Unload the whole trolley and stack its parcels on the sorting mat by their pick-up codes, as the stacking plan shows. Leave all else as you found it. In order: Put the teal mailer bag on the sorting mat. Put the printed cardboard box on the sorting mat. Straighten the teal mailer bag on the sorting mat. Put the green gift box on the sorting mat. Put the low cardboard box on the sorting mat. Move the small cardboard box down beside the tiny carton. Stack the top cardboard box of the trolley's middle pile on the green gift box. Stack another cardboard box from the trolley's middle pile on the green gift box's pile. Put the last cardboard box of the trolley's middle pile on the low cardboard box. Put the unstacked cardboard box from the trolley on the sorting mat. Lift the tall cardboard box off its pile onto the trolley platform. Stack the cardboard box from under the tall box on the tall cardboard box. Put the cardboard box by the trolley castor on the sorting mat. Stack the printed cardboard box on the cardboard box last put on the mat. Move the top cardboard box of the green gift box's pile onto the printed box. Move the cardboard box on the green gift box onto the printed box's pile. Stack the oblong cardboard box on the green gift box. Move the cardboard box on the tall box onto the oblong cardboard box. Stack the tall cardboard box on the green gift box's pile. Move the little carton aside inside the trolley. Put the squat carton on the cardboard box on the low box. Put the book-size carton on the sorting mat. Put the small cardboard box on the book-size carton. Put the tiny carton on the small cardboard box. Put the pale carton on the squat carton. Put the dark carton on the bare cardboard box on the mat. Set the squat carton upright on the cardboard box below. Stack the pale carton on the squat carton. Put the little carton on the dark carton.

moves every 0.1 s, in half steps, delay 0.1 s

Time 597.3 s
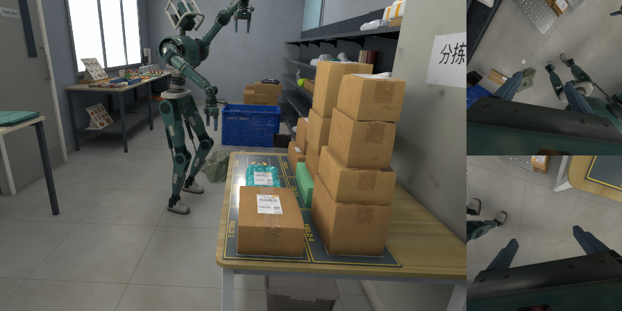C520 R475615686501600500546500411110e416516706 L515476817499600503414500449084e481451876

B549529547
B543525542
B536520535
B527515526
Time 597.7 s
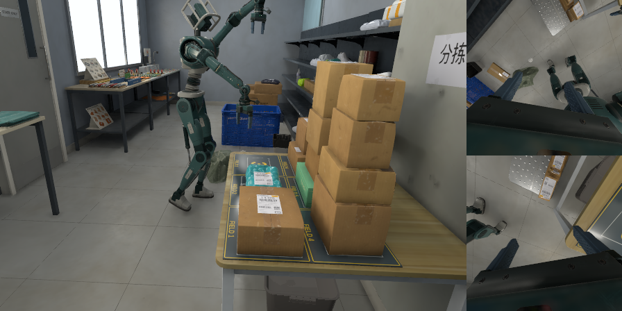C520 R525615707500600500559500419110e467516718 L544477843498600502423500436084e502451897

B517509516
hold
hold
B500500500
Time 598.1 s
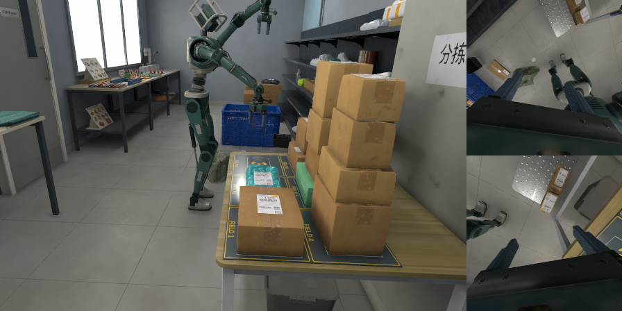C520 R537615714500600500562500422110e475516721 L550477850498600502425500433084e505451901

B506502504
B518506511
B531510517
B535512519
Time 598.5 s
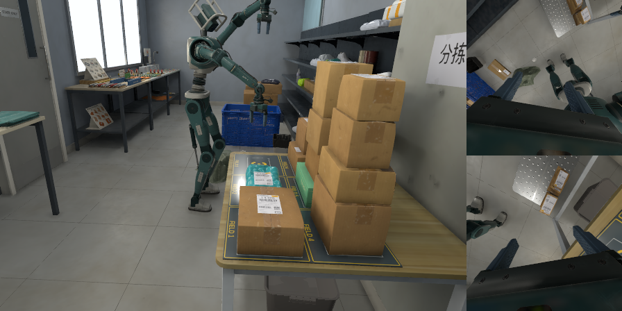C520 R544614717501600500564499423110e486516724 L554476853498600503427500432084e511451904

B528509515
B514504507
B505503498
B507506491
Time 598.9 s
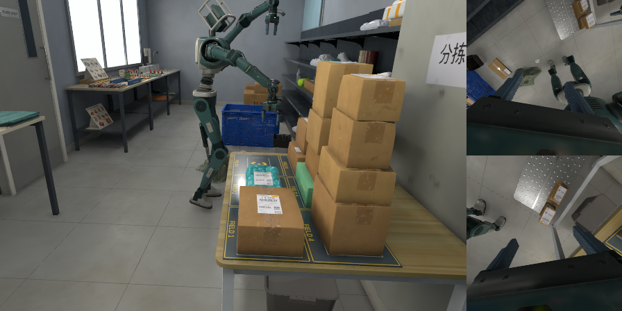C520 R560615724500600500567500426110e498516727 L566477861497600502429500429084e518451908

B516511486
B524515481
B532519475
B538523470
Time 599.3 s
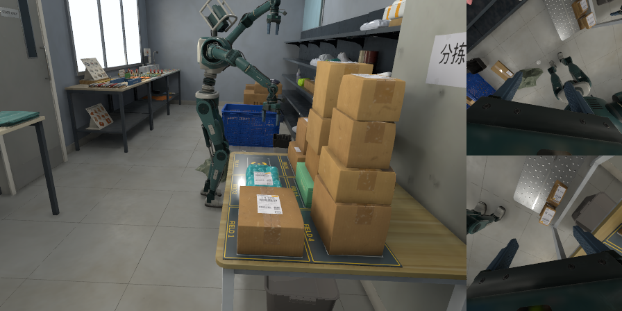C520 R561615723501600500564500423110e499516729 L571476860498600502427500432084e526451909

B543527465
B547529463
B552531459
B554532457
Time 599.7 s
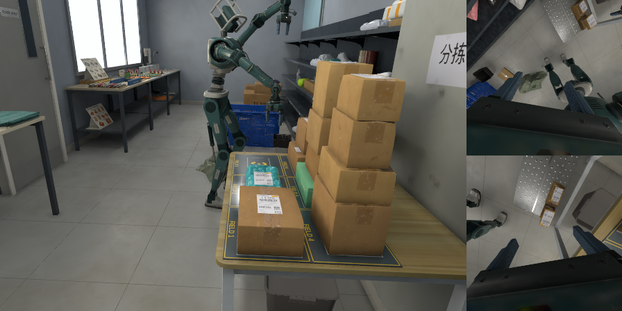C520 R566614722501600500554499416110e507516737 L593476857498600503419500441084e558451911

B556533455
B558534454
B558534454
B557534454
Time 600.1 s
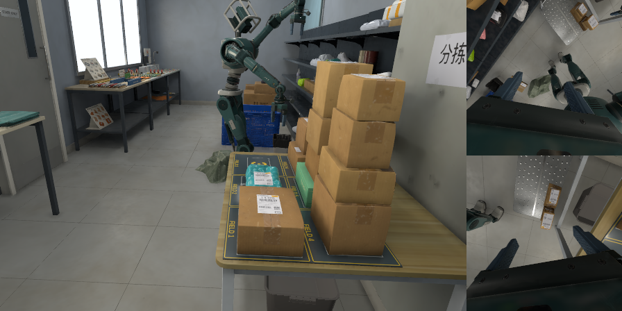C520 R573615720501600500542500409110e517516743 L618476850499600503412500453084e591451909

B556534455
B553532458
B550530460
B545527464
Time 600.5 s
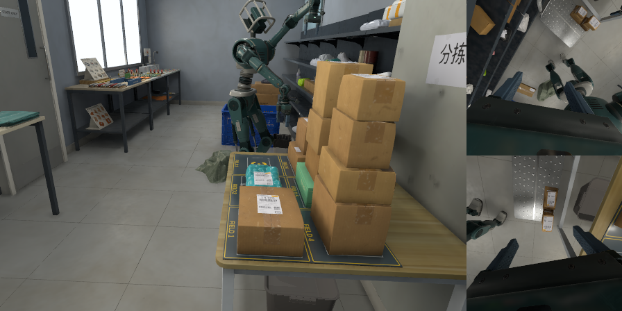C520 R580615718501600500529500404110e526516748 L642476840499600503406500465084e622451902

B541525467
B535522471
B528518477
B522514482
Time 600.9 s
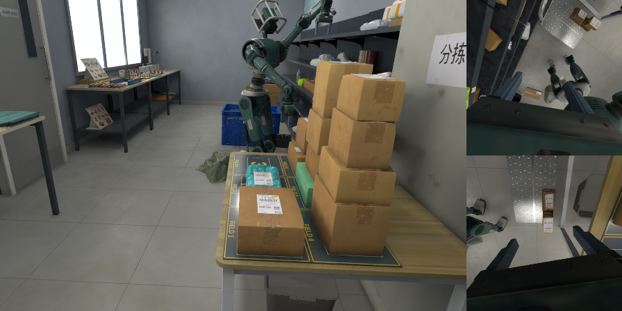C520 R584615716500600500520500402110e533516750 L657477831499600503403500474084e642451896

B515509488
B508505493
hold
hold
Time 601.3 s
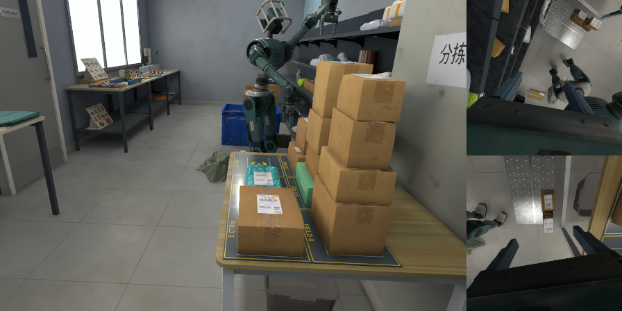C520 R585615715500600500517500401110e535516751 L662477828499600503403500478084e647451894

hold
hold
hold
hold
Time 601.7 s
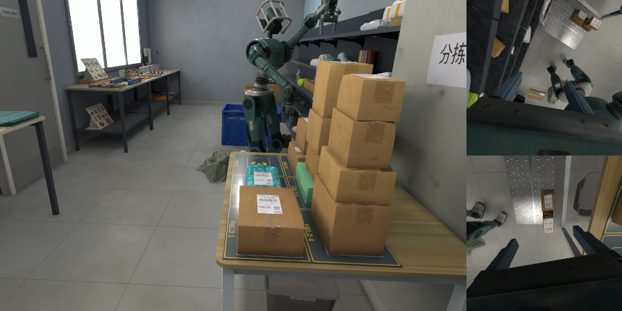C520 R585615715500600500517500401110e535516751 L662476828499600503403500478084e647451894

hold
hold
B507504494
B520511485
B533518475
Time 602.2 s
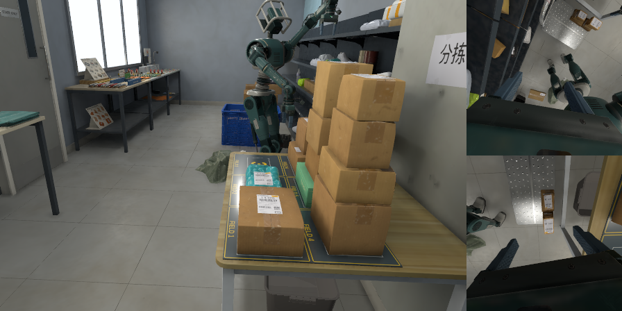C520 R585614714501600500515499401110e536516751 L664476826500600503402501480084e652451892

B543523469
B548526465
B547526465
B542523468
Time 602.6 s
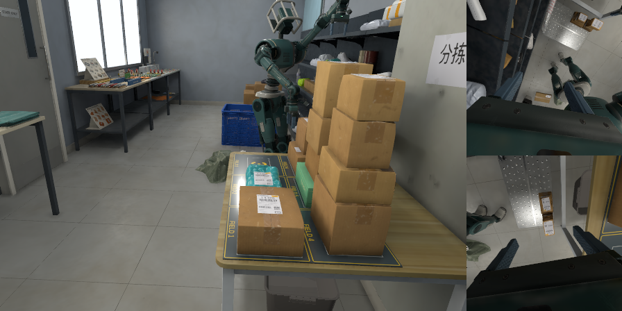C520 R591615709500600500505500400110e545516752 L681477813500600503401500490084e674451880

B533518475
B520511485
hold
hold
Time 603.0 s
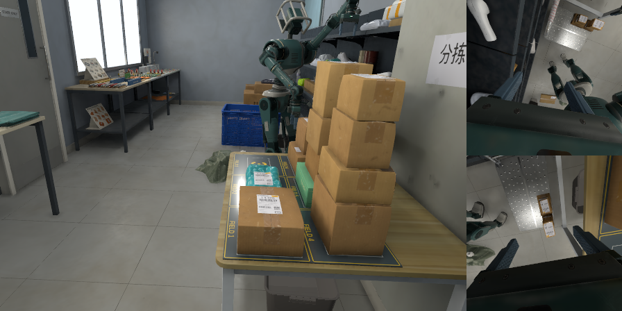C520 R593615707500600500500500400110e550516751 L689477805500600503400500495084e685451873

hold
hold
hold
hold
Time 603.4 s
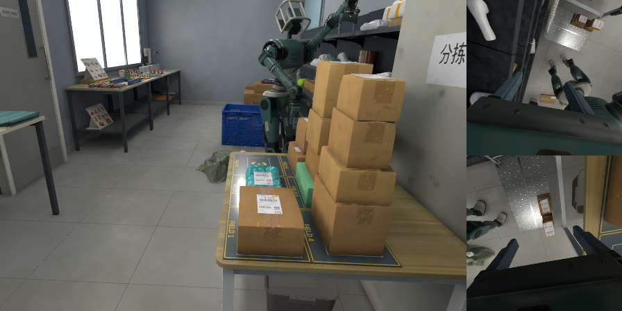C520 R593615707500600500500500400110e549516751 L688476805500600503400500495084e685451873

hold
hold
R500502500 L500502500
R500508500e500508500 L500508500e500508500
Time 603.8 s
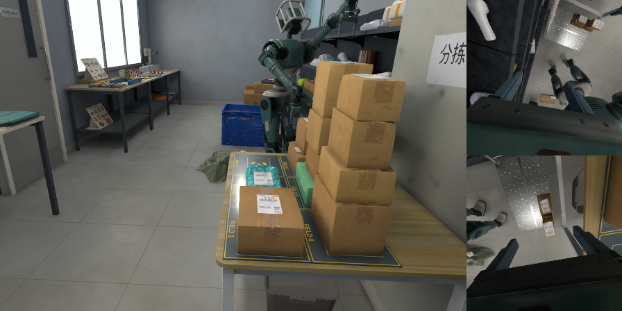C520 R593615707500600500500500400110e550516751 L688477806500600503400500495084e685451873

R500514500e500514500 L500514500e500516500
R500520500e500522500 L500520500e498522499
R500526500e500526500 L500526500e498526499
R500534500e500534500 L500532500e500534500
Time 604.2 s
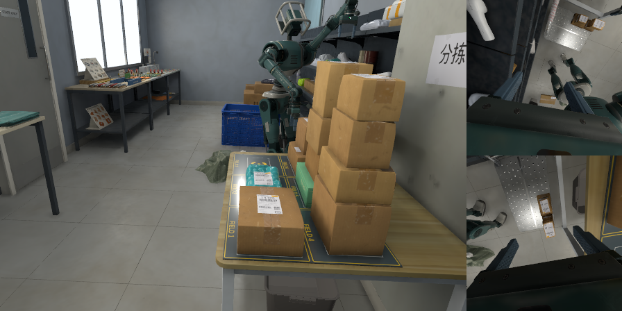C520 R593618707500600500500500400110e550519751 L688480806500600503400500495084e685453873

R500538500e500538500 L500538500e500538500
R500544500e500542500 L500544500e502542501
R500548500e503546499 L500550500e504544502
R500550500e504548500 L500552500e505544503
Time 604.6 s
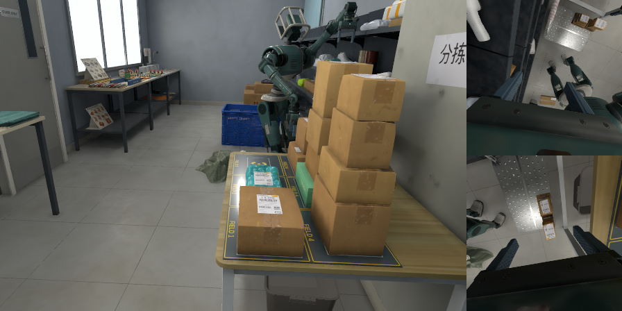C520 R593629707500600500500500400110e550529751 L688491806500600503400500495084e685464873

R500548500e503546499 L500548500e504542502
R501540498e500542500 L500540500e500540500
R500540500e500540500 L500538500e498540499
R500540500e500540500 L500538500e500540500
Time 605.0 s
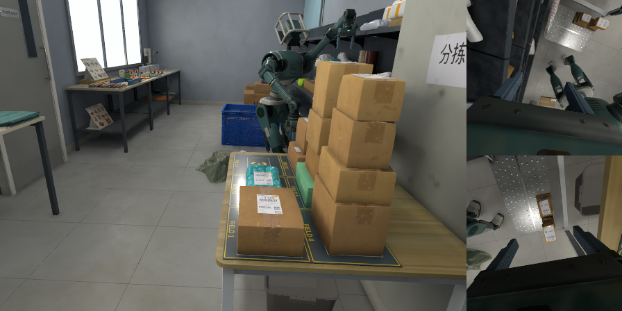C520 R593639707500600500500500400110e550539751 L688500806500600503400500495084e686473873

R502540501e500540500 L500542500e502540501
R500538500e500538500 L502540501e500540500
R500540500e500540500 L502540501e500542500
R500542500e500542500 L500542500e500542500
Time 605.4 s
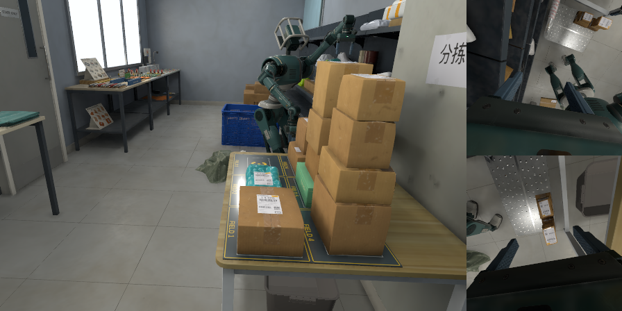C520 R593648707500600500500500400110e550548751 L688509806500600503400500495084e686482874

R500542500e500542500 L498542499e500542500
R500540500e500542500 L500540500e498542499
R500540500e500542500 L500540500e498542499
R500544500e500544500 L500544500e502542501
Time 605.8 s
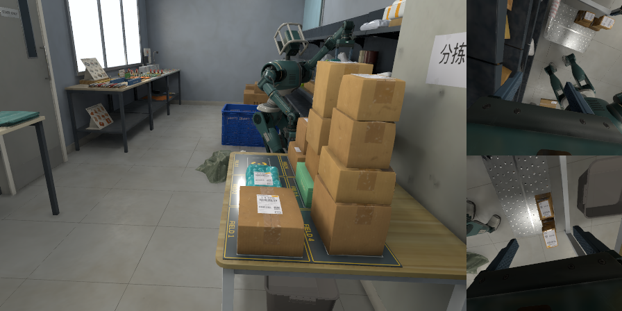C520 R593656707500600500500500400110e550555751 L688517806500600503400500495084e686489873

R500540500e500542500 L500540500e500540500
R500538500e500538500 L500538500e498540499
R500542500e500540500 L500540500e500542500
R500542500e500542500 L500542500e500542500
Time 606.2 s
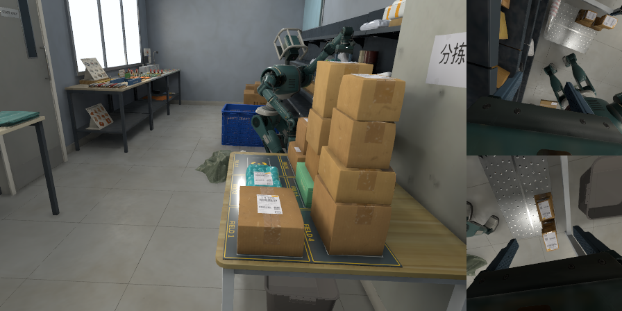C520 R593665707500600500500500400110e550564751 L688526806500600503400500495084e686498873

R500540500e500540500 L500540500e500540500
R500538500e500540500 L500538500e498540499
R500542500e500542500 L500542500e500542500
R500542500e500542500 L500542500e500542500
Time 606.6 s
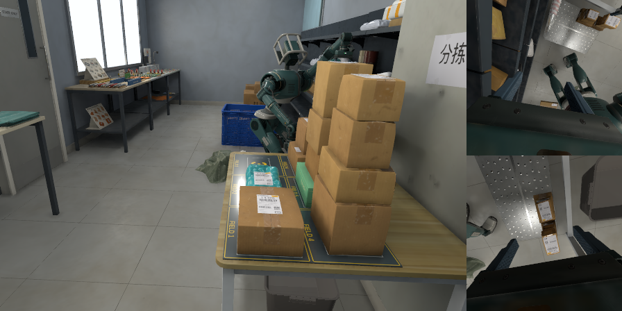C520 R593675707500600500500500400110e550575751 L688537806500600503400500495084e686509873

R500542500e500542500 L500544500e502542501
R500540500e500542500 L500540500e500540500
R500542500e500540500 L500540500e500540500
R500540500e500540500 L500538500e498540499
